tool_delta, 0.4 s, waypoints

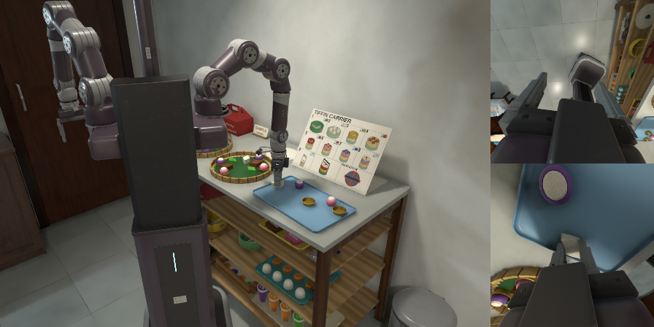R 124 762 1409, 0 100 0, -22 0 -97, 28. L -718 521 1406, 0 100 0, 90 0 44, 94. Base. Camera 790, -1 43 90, 100 3 0

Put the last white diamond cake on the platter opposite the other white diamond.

R499500493500500500499 L500500500
